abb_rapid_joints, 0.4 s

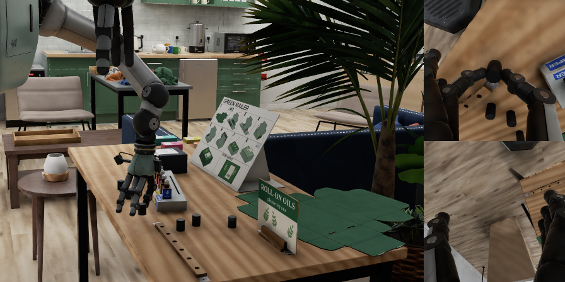R joints 165 55 -134 131 -84 42 63, 366 -304 498, 0 0 -100, 0 100 0, 126, tips 0 -75 145, 23 74 147, 0 74 147, -23 74 147. L joints 63 56 -99 111 -62 -21 20, 375 257 53, -4 -7 -100, 50 86 -8, 17, tips 0 18 144, 23 -78 145, 0 -18 146, -23 -79 145. Torso joints 851. Base. Camera 487 -1164 566, 5 97 -22, 100 -5 3
T_ROB_R: MoveAbsJ [164.6,54.9,-133.9,131.2,-84.1,42.0,62.5], vmax, fine, tool0;
T_ROB_R: g_MoveTo 126.1;
T_ROB_R: Set_thumb [0.0,-75.3,145.1];
T_ROB_R: Set_index [23.0,73.7,146.7];
T_ROB_R: Set_middle [0.0,73.7,146.7];
T_ROB_R: Set_ring [-23.0,73.7,146.7];
T_ROB_L: MoveAbsJ [62.5,56.1,-99.3,111.2,-62.2,-21.3,19.7], vmax, fine, tool0;
T_ROB_L: g_MoveTo 17.4;
T_ROB_L: Set_thumb [0.0,17.6,144.4];
T_ROB_L: Set_index [23.0,-78.0,145.2];
T_ROB_L: Set_middle [0.0,-17.5,145.9];
T_ROB_L: Set_ring [-23.0,-78.6,145.1];
Set_torso [850.9];
Set_base [0.0,0.0,0.0];

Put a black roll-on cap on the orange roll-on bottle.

T_ROB_R: MoveAbsJ [164.5,54.9,-133.9,131.1,-84.1,42.0,62.5], vmax, fine, tool0;
T_ROB_R: Set_index [23.0,73.6,146.8];
T_ROB_R: Set_middle [0.0,73.6,146.8];
T_ROB_R: Set_ring [-23.0,73.6,146.8];
T_ROB_L: MoveAbsJ [63.1,68.4,-93.2,114.6,-63.9,-17.1,44.8], vmax, fine, tool0;
T_ROB_L: g_MoveTo 2.8;
T_ROB_L: Set_thumb [0.0,1.1,137.6];
T_ROB_L: Set_index [23.0,-77.3,145.6];
T_ROB_L: Set_middle [0.0,7.5,134.9];
T_ROB_L: Set_ring [-23.0,-77.9,145.4];
Set_base [0.1,0.1,0.0];
